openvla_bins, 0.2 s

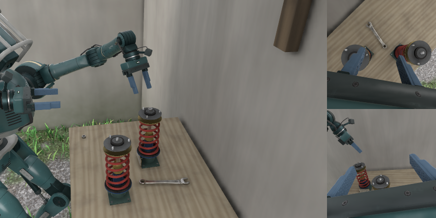R -352 -36 1011, 93 -6 36, 35 39 -85, 110. L -88 -86 1288, 29 94 18, -67 33 -66, 65. Base. Camera 1005, 6 -87 -49

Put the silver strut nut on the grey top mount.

128 128 128 128 128 128 255 128 128 128 128 128 128 152 123 127 142
